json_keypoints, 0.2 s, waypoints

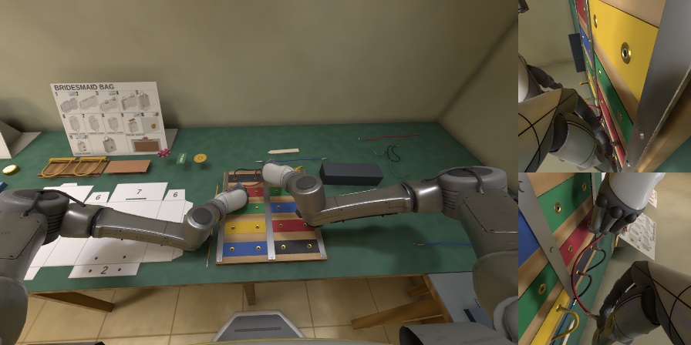R 611 -86 103, 84 -25 -48, 29 96 0, 0, tips 18 43 123, 20 58 124, 7 49 68, -11 47 60. L 567 69 39, 86 16 -48, -18 98 0, 0, tips 18 -43 123, 19 -57 124, 7 -49 67, -11 -47 60. Base. Head -2 49. Camera 131 -3 628, 66 -3 -75, -4 -100 0
{"right": {"points": [510.8, -55.4, 161.0, 608.4, -95.4, 102.9, 614.2, -76.2, 102.9], "thumb": [18.4, 43.0, 122.8], "index": [19.8, 58.5, 124.1], "middle": [7.0, 48.9, 67.6], "ring": [-10.7, 46.7, 59.8]}, "left": {"points": [463.1, 50.1, 96.1, 565.1, 79.2, 39.0, 568.8, 59.5, 39.1], "thumb": [18.3, -43.0, 123.1], "index": [19.4, -57.0, 124.2], "middle": [6.9, -48.7, 67.3], "ring": [-11.2, -46.8, 60.1]}, "base": [0.0, 0.0, 0.000], "head": [-0.040, 0.848]}

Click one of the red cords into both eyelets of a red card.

{"right": {"points": [511.5, -55.4, 160.8, 609.1, -95.3, 102.7, 614.9, -76.2, 102.6], "thumb": [19.4, 54.0, 117.8], "index": [21.2, 49.4, 119.0], "middle": [6.9, 48.9, 67.6], "ring": [-10.8, 46.7, 59.8]}, "left": {"points": [463.7, 50.0, 91.6, 565.0, 79.2, 33.4, 568.7, 59.5, 33.4], "thumb": [18.8, -47.0, 121.6], "index": [20.4, -53.0, 122.2], "middle": [6.9, -48.7, 67.2], "ring": [-11.2, -46.8, 60.0]}}
